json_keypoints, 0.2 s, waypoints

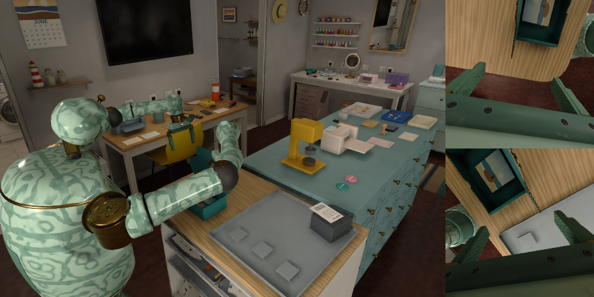R 581 -89 223, 5 18 -98, 95 -31 -1, 110. L 597 230 249, 1 -18 -98, -100 2 -1, 110. Base. Camera -107 -844 844, 60 67 -44, 73 -68 -3
{"right": {"points": [574.6, -110.1, 340.9, 519.1, -68.4, 223.4, 642.6, -108.9, 222.5]}, "left": {"points": [596.0, 251.6, 367.3, 532.0, 231.9, 248.3, 661.9, 228.8, 250.0]}, "base": [0.0, 0.0, 0.000]}

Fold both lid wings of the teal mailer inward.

{"right": {"points": [595.4, -111.1, 338.2, 535.4, -78.7, 220.0, 663.7, -99.4, 220.6]}, "left": {"points": [605.1, 233.3, 352.6, 541.4, 213.6, 233.5, 671.4, 210.4, 235.5]}}
